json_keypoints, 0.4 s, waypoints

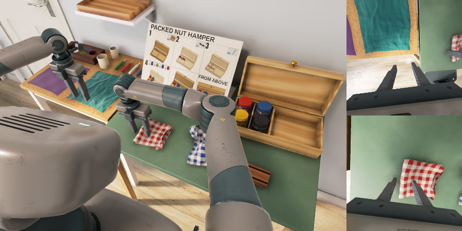R 533 201 794, 0 -6 -100, -6 -100 6, 56. L 552 475 921, 0 0 -100, -7 -100 0, 52. Base. Camera 28 -169 1569, 61 26 -75, 33 -94 -5
{"right": {"points": [532.9, 208.0, 914.1, 535.8, 238.7, 792.1, 531.1, 163.4, 796.5]}, "left": {"points": [552.0, 474.5, 1040.6, 549.2, 438.8, 920.5, 554.6, 510.8, 920.7]}, "base": [0.0, 0.0, 0.000]}

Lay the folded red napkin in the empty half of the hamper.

{"right": {"points": [533.0, 208.5, 910.0, 534.5, 218.7, 789.2, 532.3, 183.4, 791.4]}, "left": {"points": [552.8, 474.2, 1039.8, 550.3, 439.1, 919.5, 555.6, 511.1, 920.0]}, "base": [-0.1, -0.1, 0.000]}
